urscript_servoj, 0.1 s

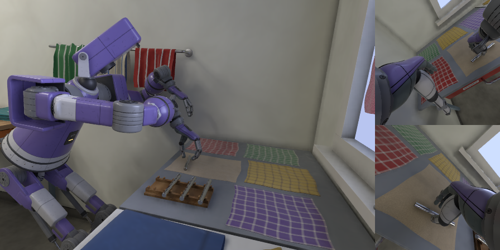R joints 124 2 -91 92 -130 93 -95, 540 113 812, 1 -11 -99, 100 4 0, 30, tips 14 24 124, 22 70 127, 4 68 125, -13 68 121. L joints 49 78 23 134 81 -96 39, 415 328 953, 0 0 -100, -100 0 0, 96, tips 15 12 123, 21 -106 124, 4 -106 125, -13 -107 122. Torso joints 261. Base. Camera 778 -838 1157, -25 94 -21, 96 27 6
servoj([2.1624, 0.0310, -1.5898, 1.6034, -2.2677, 1.6195, -1.6559]) # right
rq_move(176) # right
set_thumb([0.014, 0.024, 0.124]) # right
set_index([0.022, 0.070, 0.127]) # right
set_middle([0.004, 0.068, 0.125]) # right
set_ring([-0.013, 0.068, 0.121]) # right
servoj([0.8503, 1.3694, 0.3998, 2.3368, 1.4114, -1.6683, 0.6769]) # left
rq_move(0) # left
set_thumb([0.015, 0.012, 0.123]) # left
set_index([0.021, -0.106, 0.124]) # left
set_middle([0.004, -0.106, 0.125]) # left
set_ring([-0.013, -0.107, 0.122]) # left
set_torso([0.261])
set_base([0.000, 0.000, 0.0000])

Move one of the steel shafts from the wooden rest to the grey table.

servoj([2.1545, 0.0891, -1.5741, 1.6613, -2.2708, 1.5757, -1.6677]) # right
rq_move(177) # right
set_thumb([0.015, 0.025, 0.124]) # right
set_index([0.022, 0.069, 0.125]) # right
set_middle([0.004, 0.069, 0.125]) # right
set_ring([-0.012, 0.069, 0.121]) # right
servoj([0.8506, 1.3709, 0.3985, 2.3369, 1.4116, -1.6672, 0.6776]) # left
